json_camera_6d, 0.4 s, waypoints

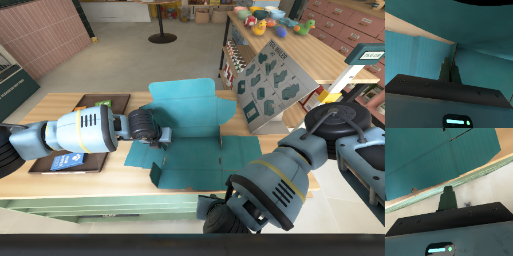R 69 234 476, 2 17 98, 99 16 -4, 0. L -116 62 614, 16 35 92, 99 -5 -15, 2. Base. Head 0 50. Camera 539, 0 -64 -77
{"right": {"position": [0.069, 0.234, 0.476], "rotation": [0.161, -0.972, 0.169, 0.987, 0.156, -0.043], "gripper": 0.000}, "left": {"position": [-0.116, 0.062, 0.614], "rotation": [0.006, -0.936, 0.351, 0.987, -0.050, -0.150], "gripper": 0.002}, "base": [0.000, 0.000, 0.000], "head": [0.000, 0.879]}

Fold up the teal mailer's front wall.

{"right": {"position": [0.065, 0.203, 0.495], "rotation": [0.162, -0.972, 0.171, 0.987, 0.158, -0.041], "gripper": 0.000}, "left": {"position": [-0.114, 0.067, 0.618], "rotation": [0.037, -0.934, 0.354, 0.996, 0.007, -0.085], "gripper": 0.000}, "base": [0.000, 0.000, 0.000], "head": [0.002, 0.879]}
